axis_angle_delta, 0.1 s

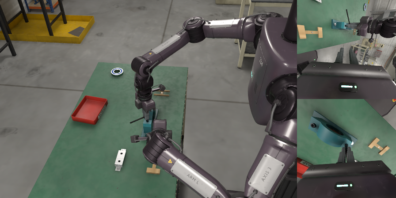R 551 -146 123, 0 1 -100, -61 79 1, 5. L 458 37 240, 8 -81 -58, 3 -58 81, 18. Base. Camera 352 802 1076, 14 -74 -66, -99 -15 -4

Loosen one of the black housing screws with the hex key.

right position: -0.3 0.2 0.0; rotation: 0.00 0.00 1.00 26.4; gripper: 0.0
left position: 0.0 0.0 0.0
base: 0.0 0.0 0.0
